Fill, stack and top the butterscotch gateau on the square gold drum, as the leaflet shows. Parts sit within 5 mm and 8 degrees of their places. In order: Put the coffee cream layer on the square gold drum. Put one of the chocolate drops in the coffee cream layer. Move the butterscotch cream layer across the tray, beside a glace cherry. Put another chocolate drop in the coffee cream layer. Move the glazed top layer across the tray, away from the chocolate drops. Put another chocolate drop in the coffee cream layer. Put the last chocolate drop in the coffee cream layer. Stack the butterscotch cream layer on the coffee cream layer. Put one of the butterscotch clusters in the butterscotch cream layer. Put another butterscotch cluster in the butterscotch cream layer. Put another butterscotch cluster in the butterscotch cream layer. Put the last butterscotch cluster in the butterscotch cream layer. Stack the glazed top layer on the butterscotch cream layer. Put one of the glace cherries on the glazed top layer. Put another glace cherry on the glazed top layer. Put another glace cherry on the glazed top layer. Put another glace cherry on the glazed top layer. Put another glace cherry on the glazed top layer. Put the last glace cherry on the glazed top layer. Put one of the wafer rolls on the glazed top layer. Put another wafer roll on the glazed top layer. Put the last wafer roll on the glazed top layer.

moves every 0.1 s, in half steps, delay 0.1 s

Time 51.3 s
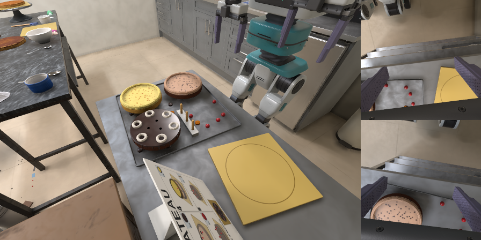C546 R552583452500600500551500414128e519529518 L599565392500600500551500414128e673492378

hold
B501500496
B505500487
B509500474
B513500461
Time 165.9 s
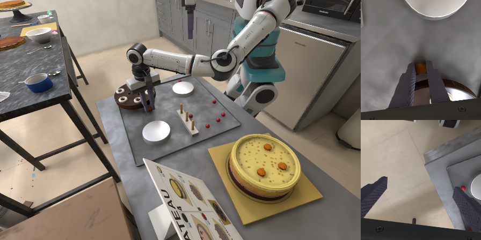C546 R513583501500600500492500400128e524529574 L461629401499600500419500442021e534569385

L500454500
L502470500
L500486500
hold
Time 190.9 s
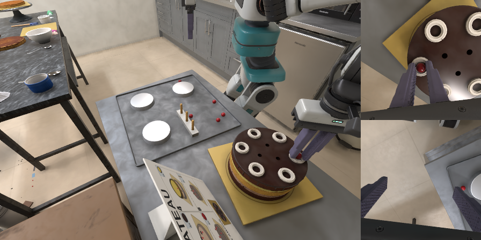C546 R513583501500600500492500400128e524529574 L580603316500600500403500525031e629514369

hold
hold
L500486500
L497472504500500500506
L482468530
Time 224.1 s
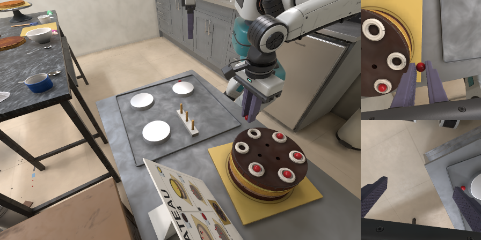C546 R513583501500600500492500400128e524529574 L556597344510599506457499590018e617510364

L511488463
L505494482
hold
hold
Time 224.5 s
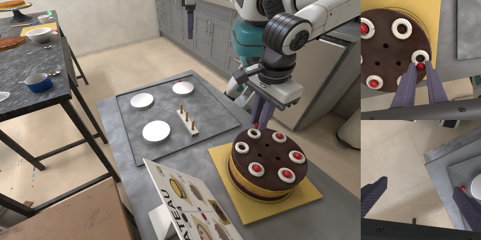C546 R513583501500600500492500400128e524529574 L557595339511599506458499591018e617510364

hold
L500512500
L500522500
L500526500
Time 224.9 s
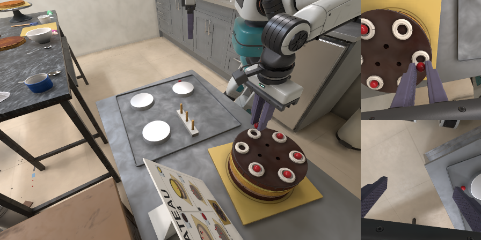C546 R513583501500600500492500400128e524529574 L557597339511599505458500591018e616511364

L500526500
L500522502
L500516502500500500514
L500510500
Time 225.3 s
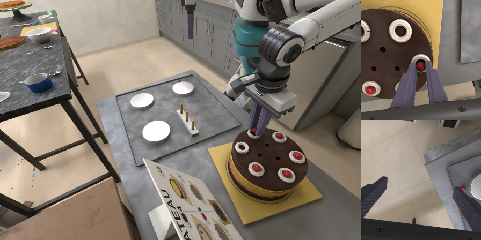C546 R513583501500600500492500400128e524529574 L557602339511599505458500591018e615511363

hold
hold
hold
hold
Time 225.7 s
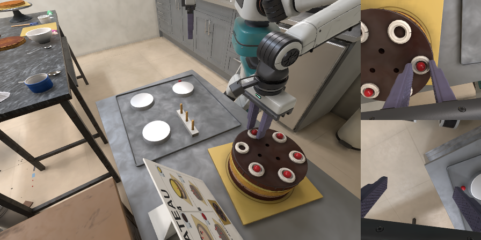C546 R513583501500600500492500400128e524529574 L557603339511599505458500591032e615512363

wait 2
L500484500
L497470508500504502506
L482474538502516502500
L464486570502528502500e500504498
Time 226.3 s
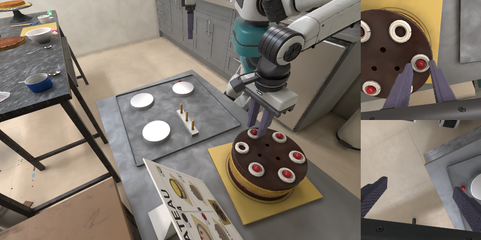C546 R513583501500600500492500400128e524529574 L556599341510599505460499592032e616510364

L452502592504538503500e487512490
L447514603503542505500e474518484
L444520607503544505500e461522478
L444522607505546505500e449530474
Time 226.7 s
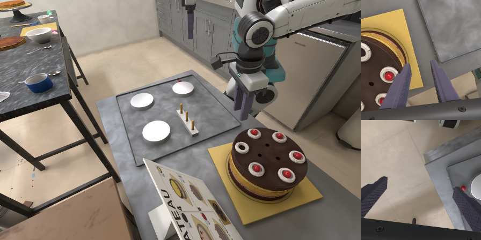C546 R513583501500600500492500400128e524529574 L546600362509600504489497599038e611514360

L446522607505544505500e439538473
L444520607503544505500
L444520607503544505500
L444522609503544505500
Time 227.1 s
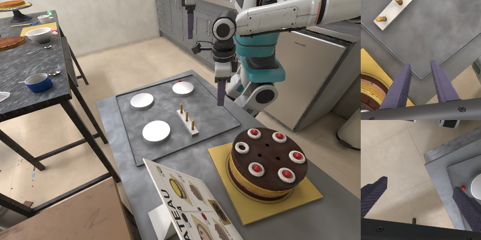C546 R513583501500600500492500400128e524529574 L533605386507600503524495597038e593525355

L444522609503544507500
L444520607501544506500
L444520607501546504500
L444520609501546504500
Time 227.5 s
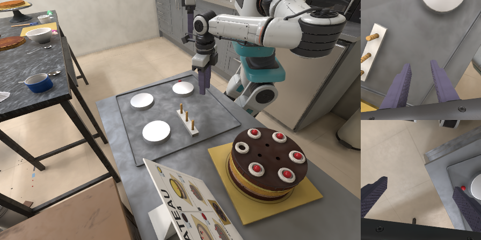C546 R513583501500600500492500400128e524529574 L521609410504600502556496583038e567545357

L444522609501544504500e385572558
L446522609501544504500
L444520607501544504500
L444520607501544504500
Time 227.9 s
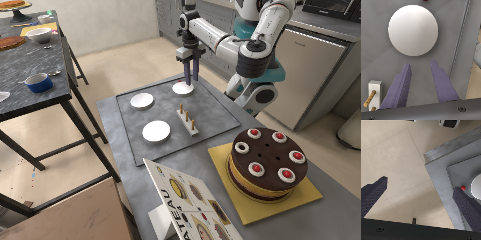C546 R513583501500600500492500400128e524529574 L508614435503600501581497559038e542559373

L447518601499542504500
L455516590499538504500
L466512568501528504500
L480508542501518504500
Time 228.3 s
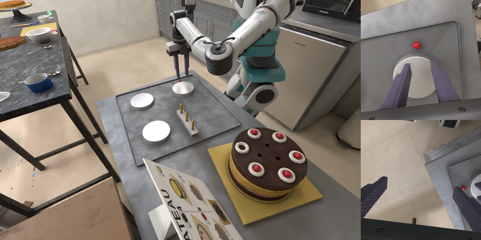C546 R513583502500600500492500400128e524529574 L497618457501600500596499530038e528564390

L491504519
hold
hold
hold
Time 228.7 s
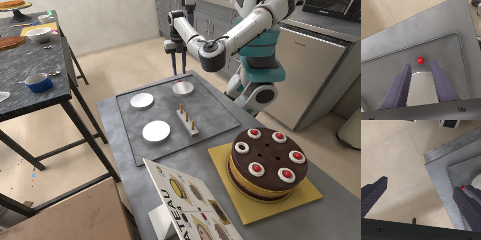C546 R513583501500600500492500400128e524529574 L496619459500600500596500526038e527565392

L500510498
L500522498
L500534498
L498540500
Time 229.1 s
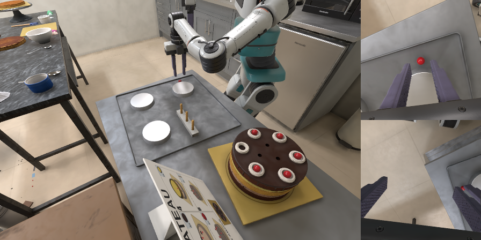C546 R513583501500600500492500400128e524529574 L496623459500600500596500526038e528566392

L498536500
L500530500
L500524498
L500518500
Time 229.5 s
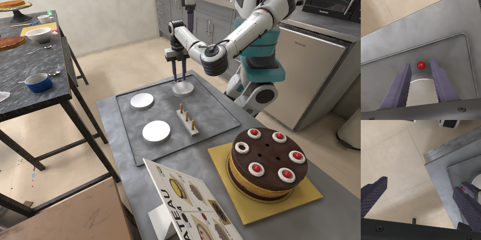C546 R513583501500600500492500400128e524529574 L496630459500600500596500526038e529569392

L500510500
hold
hold
L500500500500500500478
hold
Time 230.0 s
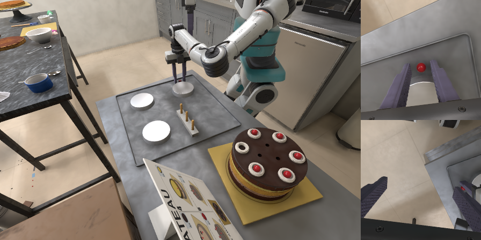C546 R513583501500600500492500400128e524529574 L496632459500600501596500526038e530569392

hold
hold
hold
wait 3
L500484500500500500493
